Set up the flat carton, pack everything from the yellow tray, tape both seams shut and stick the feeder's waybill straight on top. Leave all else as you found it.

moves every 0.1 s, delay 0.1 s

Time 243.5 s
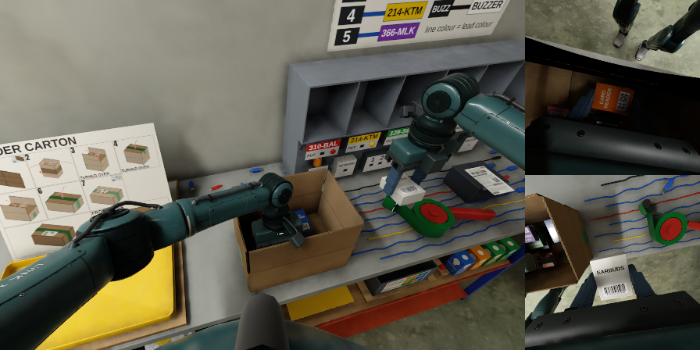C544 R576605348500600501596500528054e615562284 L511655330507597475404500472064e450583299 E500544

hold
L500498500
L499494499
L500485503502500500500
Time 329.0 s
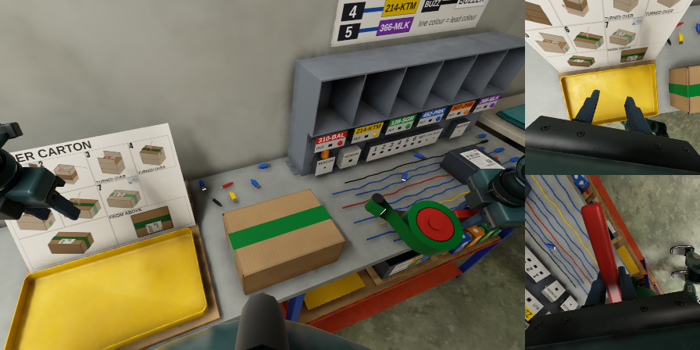C544 R614622340500597526500526403022e632557254 L407598324500597526600500500046e368546246 E500544

B508472507
B509469508
B510466508
B510465509
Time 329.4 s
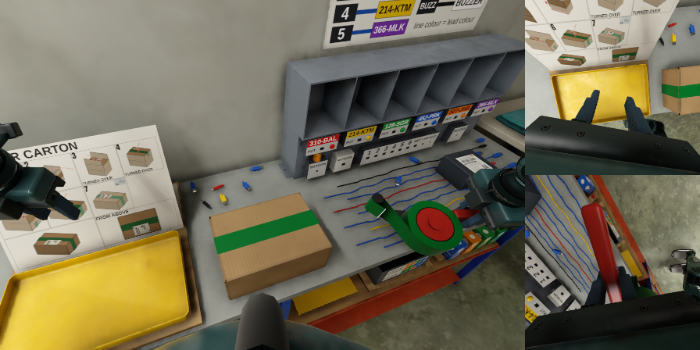C544 R614622340500597526500526403022e634557254 L407598324500597526600500500046e370546246 E500544

B511463510
B511462510
B511461510
B511460510
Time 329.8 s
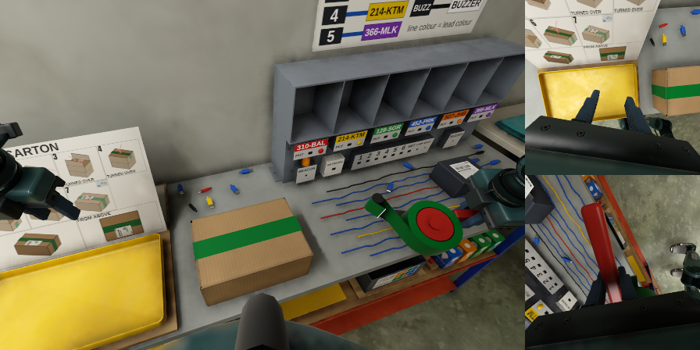C544 R614622340500597526500526403022e632557254 L407598324500597526600500500046e368546246 E500544

B512460510
B512461509
B511462509
B511463510
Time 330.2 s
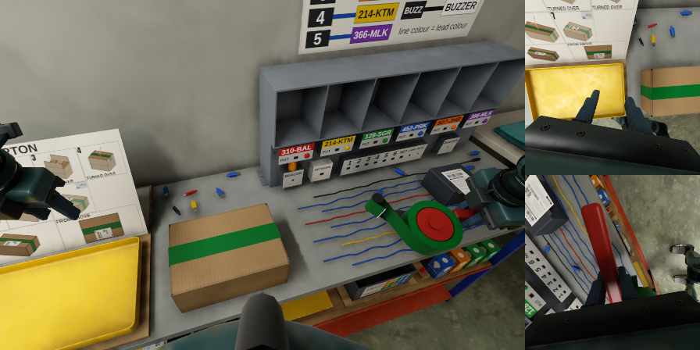C544 R614622340500597526500526403022e634557254 L407598324500597526600500500046e369546246 E500544

B511464510
B510466509
B509468507
B508471507
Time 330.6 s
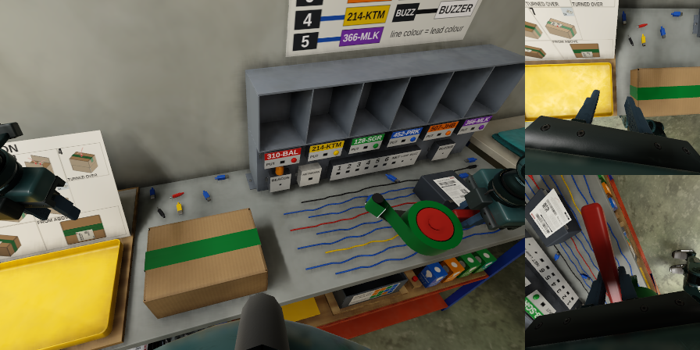C544 R614622340500597526500526403022e634557254 L407598324500597526600500500046e369546246 E500544

B507473507
B507476506
B506480505
B505484504
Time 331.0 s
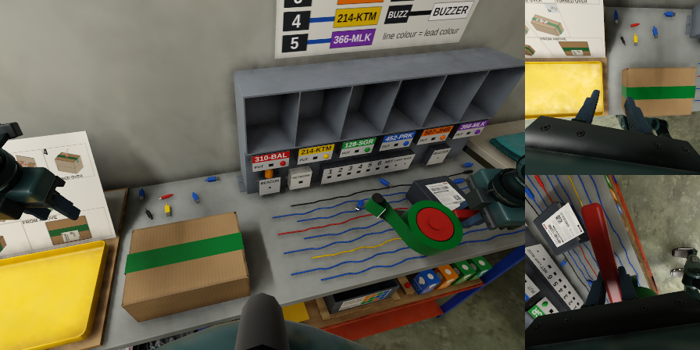C544 R614622340500597526500526403022e633557254 L407598324500597526600500500046e368546246 E500544

B503487503
B502491502
B501495501
hold
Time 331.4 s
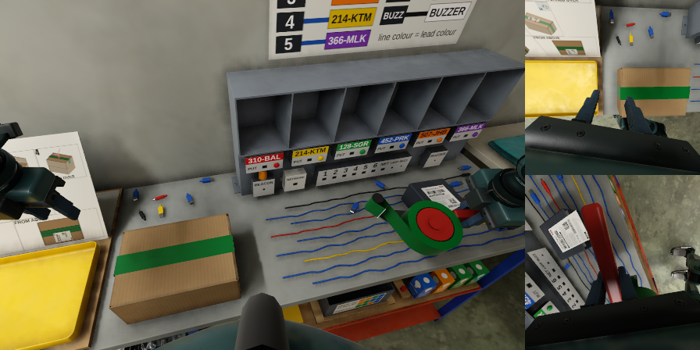C544 R614622340500597526500526403022e632557253 L407598324500597526600500500046e367546246 E500544

hold
hold
hold
hold
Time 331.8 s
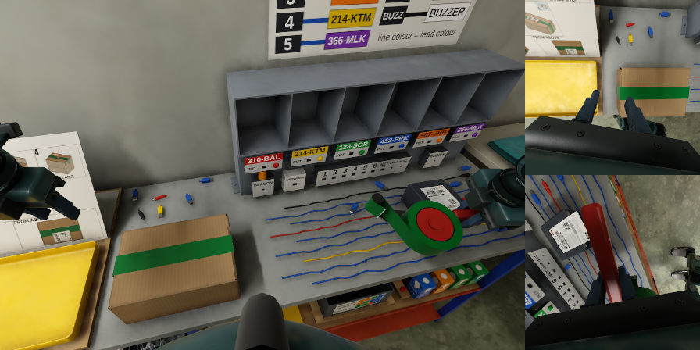C544 R614622340500597526500526403022e632557253 L407598324500597526600500500046e368546246 E500544

R477504508493497501500
R455509516486495500500
R444512521483494500500
R449514522485493500500
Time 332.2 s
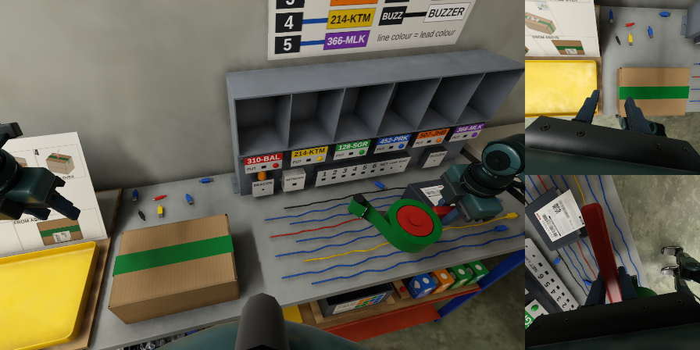C544 R600626345500600510506510401022e624567268 L407598324500597526600500501046e368546246 E500544

R463521527490491501500
R477530532495489501500
R490542526498492501500
R496550515500496501500
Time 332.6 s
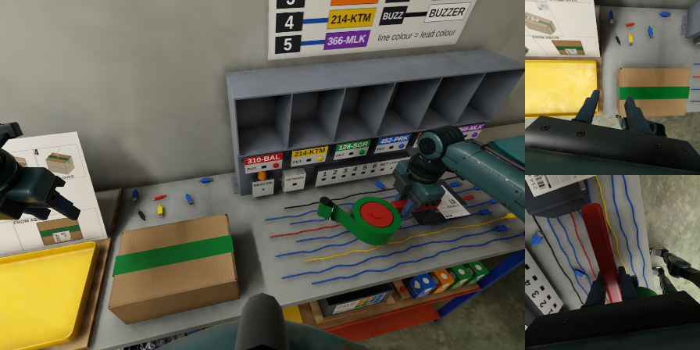C544 R588636356500600500518500402022e611573282 L407598324500597526600500500046e368546246 E500544

R500551505e481515507
R501545501e484512505
R501532500
R501521499
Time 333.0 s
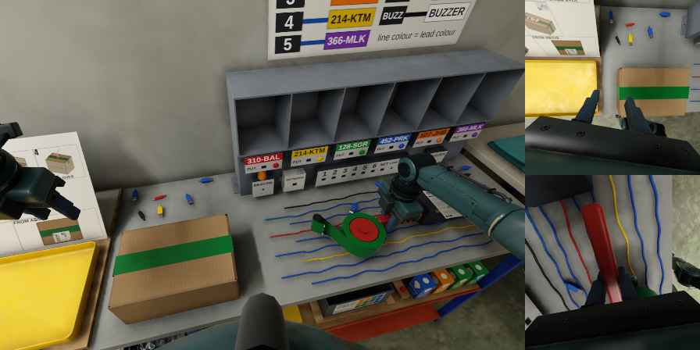C544 R588658358500600500520500402022e600580287 L407598324500597526600500500046e368546246 E500544

R501515499
R500513499
R499507499
hold
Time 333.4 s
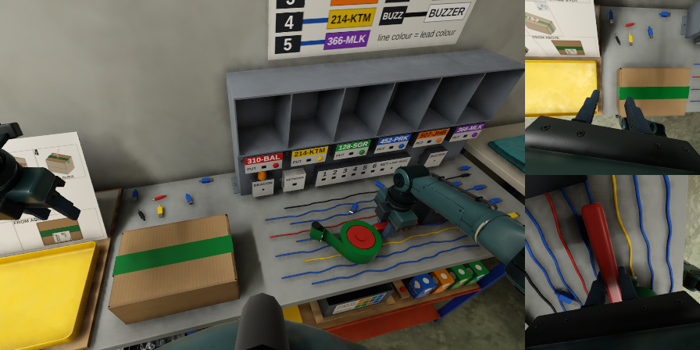C544 R588663358499600500520501402022e597582288 L407598324500597526600500500046e368546246 E500544

hold
hold
hold
R500501500500499499530
hold
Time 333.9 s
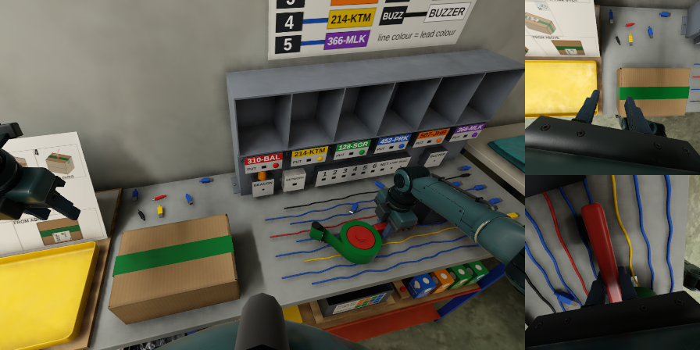C544 R588663358500600500520501402026e597582288 L407598324500597526600500500046e368546246 E500544

hold
hold
hold
hold
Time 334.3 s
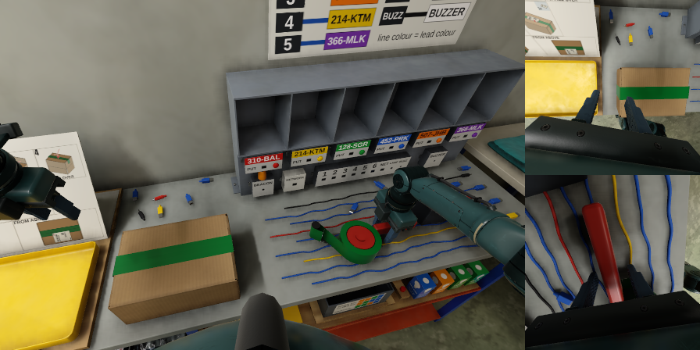C544 R588664358500600500520500402052e597582288 L407598324500597526600500500046e368546246 E500544

R500499500
R500494500
R500485500
R501468500
R500452500
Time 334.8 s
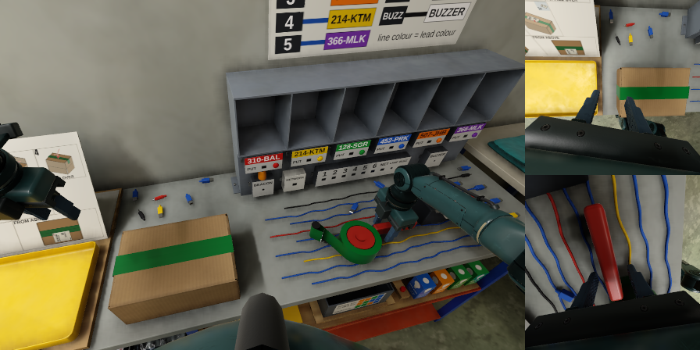C544 R588659358500600500520500402052e600580287 L407598324500597526600500500046e368546246 E500544

R500442497500499500500
R499440493499496500500e524477493
R498441486499483500500
R496444478499470500500
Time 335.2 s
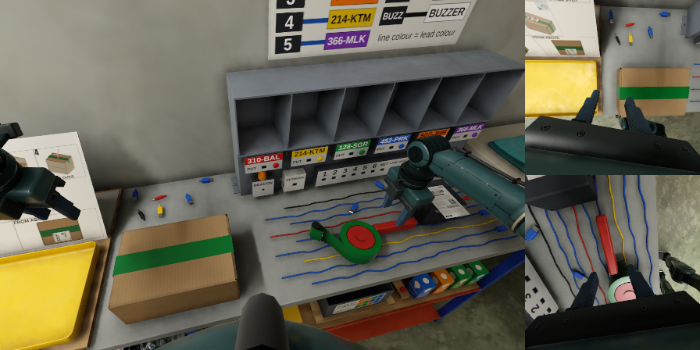C544 R588635356500600501525501403052e611571283 L407598324500597526600500500046e368546246 E500544

R495449473499464500500
R494454471499463501500
R494465470499462501500
R495475470499462500500
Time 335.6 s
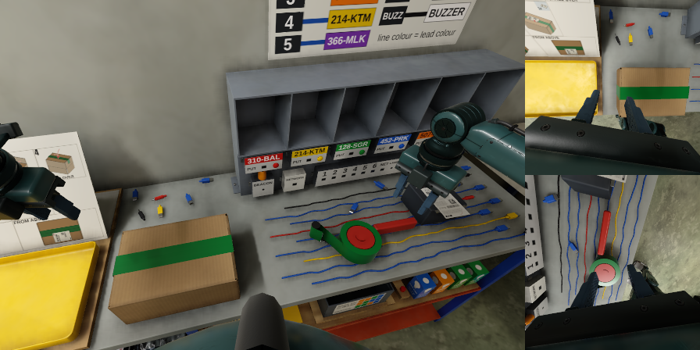C544 R586616347500600501565501424052e618565278 L407598324500597526600500500046e368546246 E500544

R495482470499463500500
R495486472499465500500
R496492482498477500500
hold
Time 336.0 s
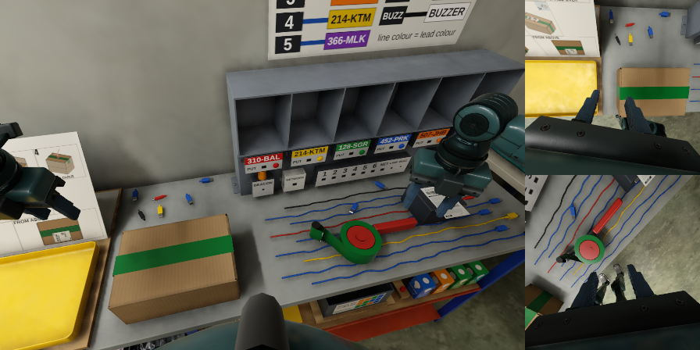C544 R584607334500600501594500467052e625560271 L407598324500597526600500500046e368546246 E500544

R499501500499499501500
hold
hold
R483515509506504513484
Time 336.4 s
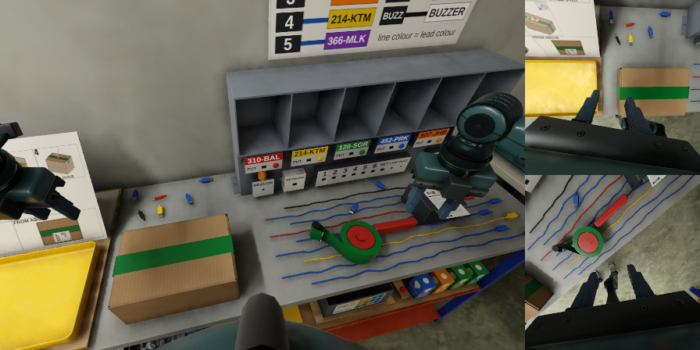C544 R584606333500600500597500475052e625560270 L407598324500597526600500500046e368546246 E500544

R467530518512508525500e504510485
R464532521514511530500
R469525522515514530500
R477517523516517528500
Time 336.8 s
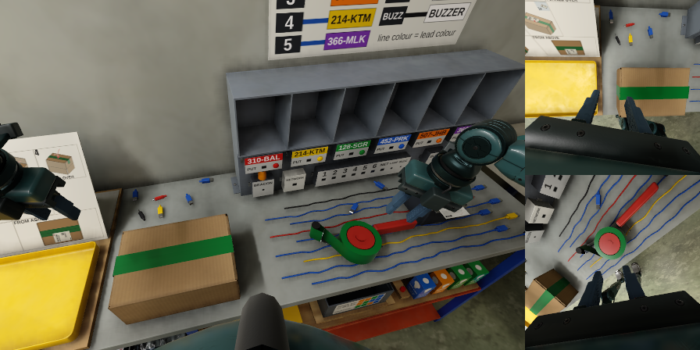C544 R572617340468593517587536466036e626565264 L407598324500597526600500500046e368546246 E500544

R487511523516519527500
R498507523516521525500
R508504523516524523500
R520500521517526520500
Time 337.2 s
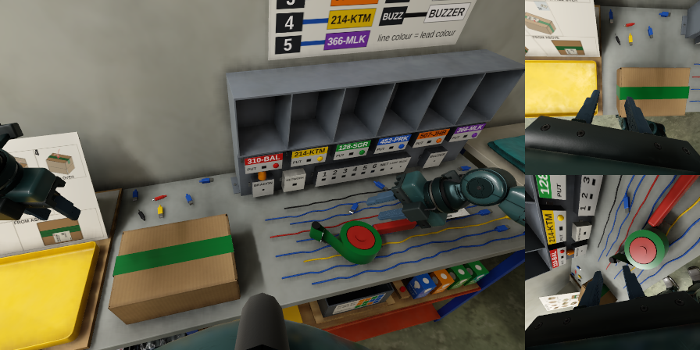C544 R567622349446570548556572458036e628569255 L407598324500597526600500500046e368546246 E500544

R532499518517527518500
R542497513517528515500e506495481
R551497509517529513500e508487487
R558495502517529509500
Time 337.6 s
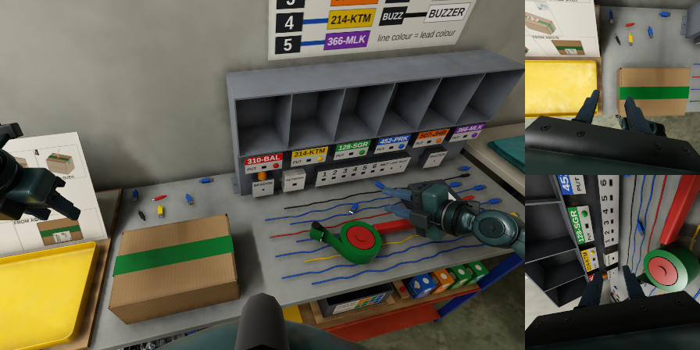C544 R582621356458541581519591463036e631567247 L407598324500597526600500500046e368546246 E500544

R565496495515530506500
R567495489514529503500
R566494484514528501500
R564494479513526498500
